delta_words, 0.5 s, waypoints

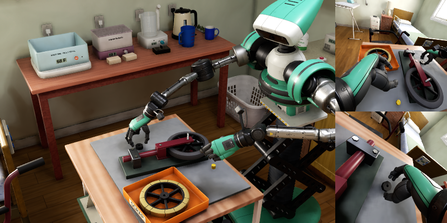R -148 1005 1450, 0 100 -1, -97 0 -25, 47, tips 15 16 125, 24 78 125, 7 78 125, -10 40 66, -21 39 60. L 140 888 1229, -42 67 61, 82 0 57, 24, tips 15 -20 124, 16 -74 125, 7 -44 74, -10 -40 66, -22 -39 60. Base. Camera 1053, -1 50 86, 100 2 0

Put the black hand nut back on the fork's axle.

R down 18 near 1 close 5t500502500i500498500m500498500r500500500l500501500 L open 1t500500500m500500500r500500499l500500500 B500500500
